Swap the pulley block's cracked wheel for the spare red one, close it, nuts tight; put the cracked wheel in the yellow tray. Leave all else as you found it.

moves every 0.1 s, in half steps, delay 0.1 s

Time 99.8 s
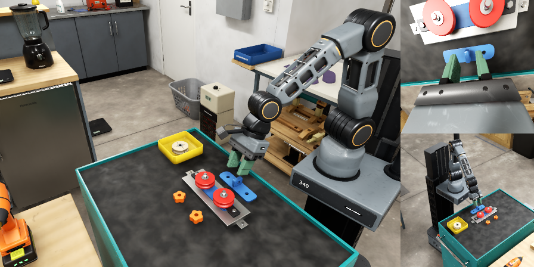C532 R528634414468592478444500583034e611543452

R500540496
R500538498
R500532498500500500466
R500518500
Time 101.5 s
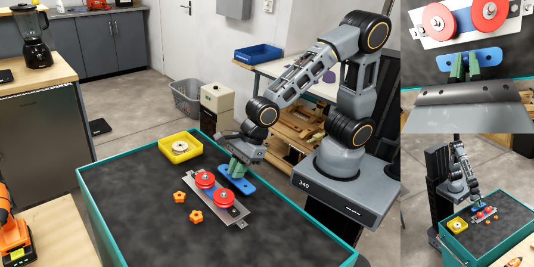C532 R525634412468592478444500583012e608544450

R439464459500498502500
R444484466
R464502477
R481514488
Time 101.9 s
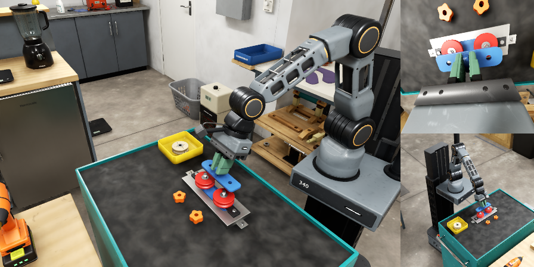C532 R513626404468592478444500583012e600546446

R494512496
hold
hold
hold
hold
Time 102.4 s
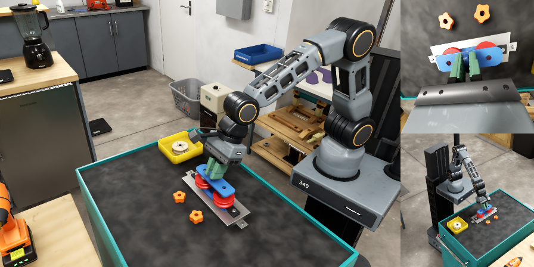C532 R510628402467592478444500583012e597547445

R500506502
R500512502
R500514500
R500512500
hold
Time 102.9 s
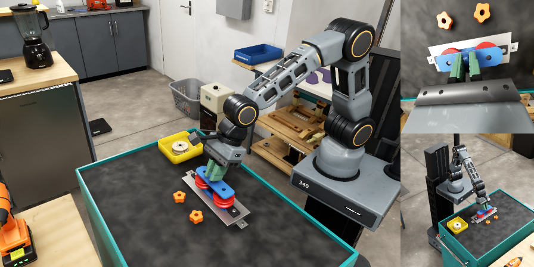C532 R510630402467592478444500583012e596548445

hold
hold
R502508500
R502518500
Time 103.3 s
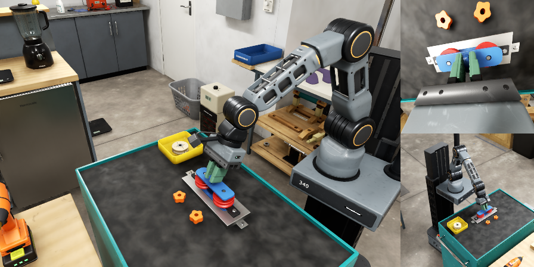C532 R510632402467592478444500583012e596548444

R502514500
hold
hold
R500504500500500498522
hold
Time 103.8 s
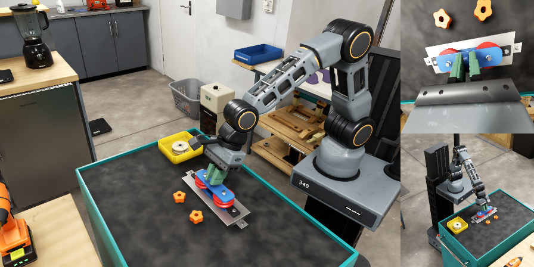C532 R510634402467592478444500583012e595548444

hold
hold
hold
hold
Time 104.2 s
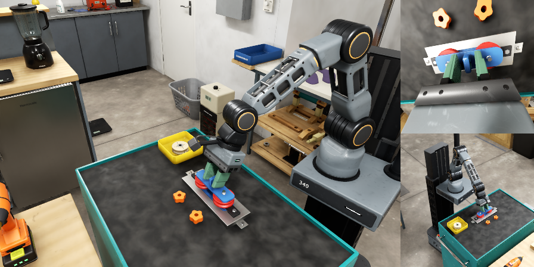C532 R510634402468592478444500583034e595548444

R500490500
R500470500
R498458496504490502514
R495456490512474503500
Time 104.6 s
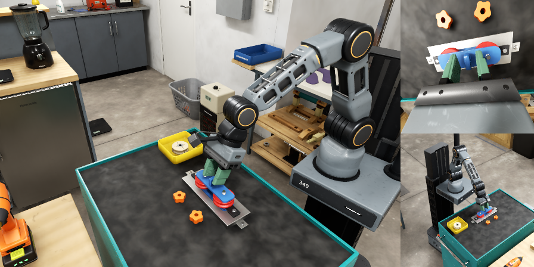C532 R510630402468592478443500582034e596548445

R490466479522450506500
R486478475529424508500
R484490471535408509500
R482496469535400509500
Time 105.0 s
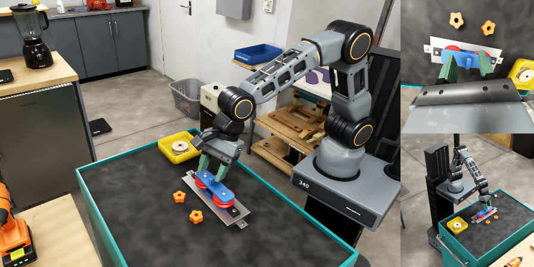C532 R508624398473594481414485549047e595549443

R482502469534396507500
R482506471532396506500
R484508469530396504500
R484512469526394502500
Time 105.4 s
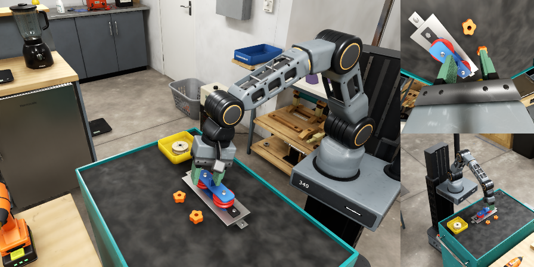C532 R504624391481597487407478471048e587553437

R484516471524394500500
R486520475522394500500
R488524475520394500500
R488528479518392497500
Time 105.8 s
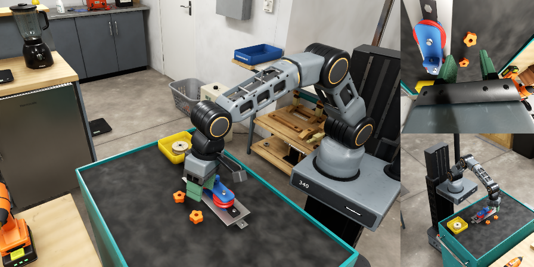C532 R501628385489599492456489411048e579560431

R491530483516394495500
R495532490513400493500
R498528494509416493500
R498522498506436494500
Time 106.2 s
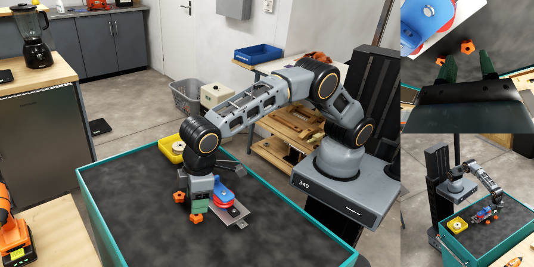C532 R499634382498600498530499404048e573568426

R500512500504462496500
R500504500500484498500
hold
R500500500
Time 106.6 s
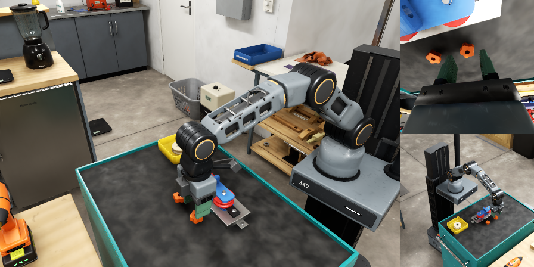C532 R499637382500600500552499415048e571571425

hold
hold
R500512500
R500526500
R500536500
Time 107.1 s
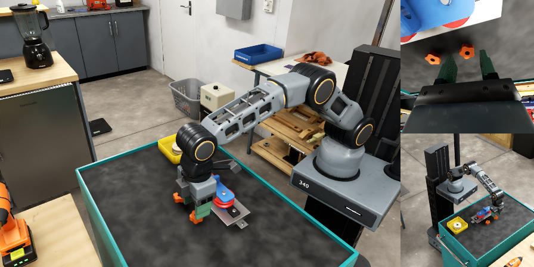C532 R499638382500600500552499414048e570571425

R500536500
R500530500
R498524500500500502460
R500514500500500502460
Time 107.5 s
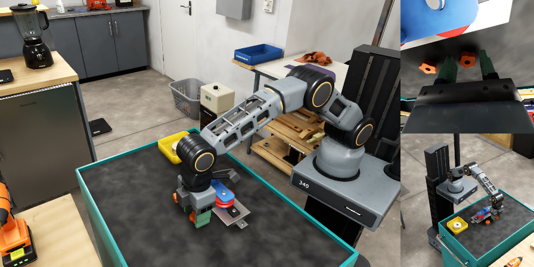C532 R499645382500600500552499414048e569573424

R500506500500500500460
hold
R500500500500500500460
R500500500500500500467
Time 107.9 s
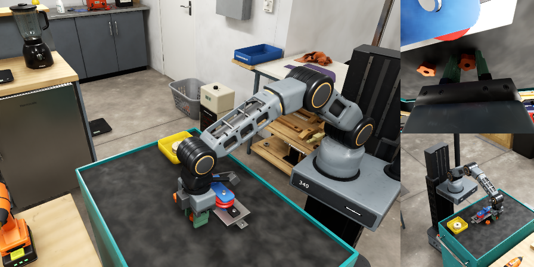C532 R499647382500600500552500414033e569573424

hold
hold
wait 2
R502480500500494500500
R502462502500482500500
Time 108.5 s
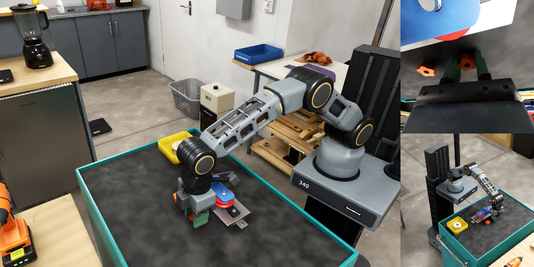C532 R499647382500600500552500415032e569573424

R504454502500450500500
R506458504502418500500
R510462507502400500500
R513464509500394500500
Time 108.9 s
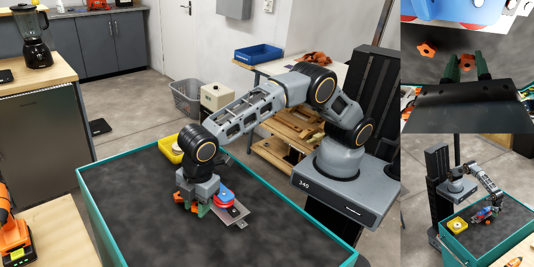C532 R500637383500600500584500445032e571570425

R515466511500392500500
R519470514502392500500
R523474516502392500500
R525476516500390500500
